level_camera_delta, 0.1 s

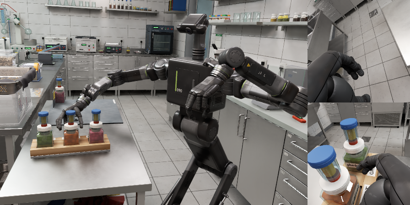R -377 479 1246, 21 70 -68, -95 0 -30, 82, tips 15 -2 124, 24 95 126, 6 95 125, -10 40 66, -21 39 60. L 167 282 897, 0 100 -1, 88 0 48, 37, tips 15 -21 125, 24 -73 125, 7 -73 125, -10 -40 66, -21 -39 59. Base. Camera 585, 1 26 96, 100 -5 0

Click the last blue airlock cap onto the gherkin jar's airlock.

R505517483500500500501t500500500i500499500m500500500r500500500l500500500 L500500500500500500501t500500500m500500499r500500500l501500500 B500500500
